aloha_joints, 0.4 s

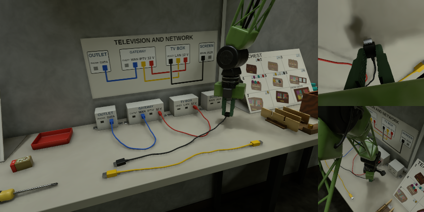R joints 14 38 121 1 22 74, 711 -159 42, 0 1 -100, -100 -3 0, 20. Torso joints 597. Base. Camera 549 554 361, 55 -76 -35, -82 -57 -6
[0.241, 0.658, 2.108, 0.016, 0.376, 1.288, 0.19, 0.597, 0.000, 0.000, 0.000]

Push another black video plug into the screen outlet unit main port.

[0.306, 0.689, 1.973, 0.000, 0.479, 0.639, 0.00, 0.597, 0.000, 0.000, 0.000]
